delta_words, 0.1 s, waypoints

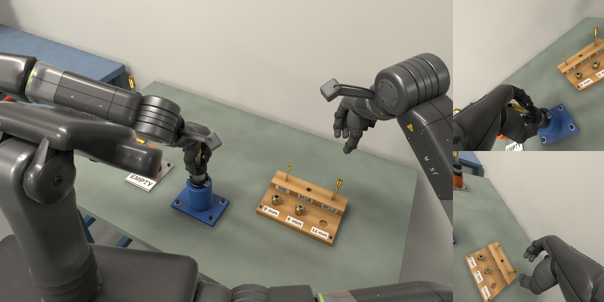R 248 437 501, -1 100 0, 4 0 100, 32, tips 15 23 124, 24 70 125, 6 70 126, -10 40 66, -22 39 59. L -58 549 540, 0 100 0, -42 -1 -91, 34, tips 16 -23 124, 24 -71 125, 6 -71 125, -10 -40 63, -21 -40 57. Camera 710, 1 69 73, 100 -2 0

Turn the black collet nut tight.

R right 1 tipaway 0 close 1t500500500i500500500m500500500r500500499l500500499 L right 1 near 1 cw 36 close 15t501478494i499512497m500510497r500500496l500500497
